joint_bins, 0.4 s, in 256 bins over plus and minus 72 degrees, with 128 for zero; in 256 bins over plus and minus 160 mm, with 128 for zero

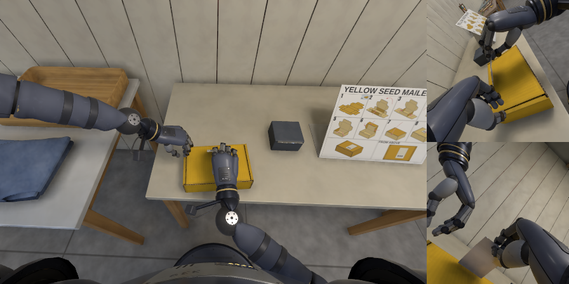R joints -9 12 -49 111 -88 -47 81, 453 -16 166, 84 0 -55, 54 9 83, 0, tips 15 45 122, 21 54 125, 1 53 125, -12 45 120, -28 51 109. L joints 101 38 -140 104 -41 11 119, 468 114 128, 1 -5 -100, -23 97 -5, 10, tips 15 -35 125, 21 -59 125, 4 -60 125, -12 -60 122, -27 -62 109. Torso joints 777. Base. Head 0 55. Camera 122 0 698, 57 0 -82, 0 -100 0

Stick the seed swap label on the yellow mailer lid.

129 127 128 126 128 128 128 0 128 128 128 128 128 128 128 128 128 128 128 128 128 128 128 128 128 128 128 128 128 128 27 128 128 128 128 128 128 128 128 128 128 128 128 128 128 128 128 128 128 128 128 128
